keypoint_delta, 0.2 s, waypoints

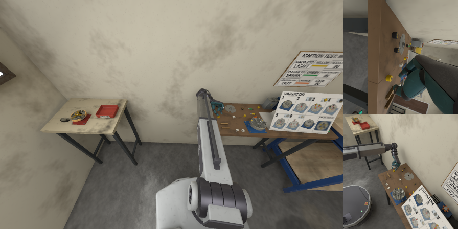R 400 719 636, 32 62 -72, 92 0 40, 9, tips 15 27 122, 15 68 123, 6 36 87, -8 31 78, -18 32 70. Base. Camera 760, 0 75 66, 100 0 0

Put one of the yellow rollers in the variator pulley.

R501513501496500497504500501t500500500i499500500m500500500r500501499l501500500
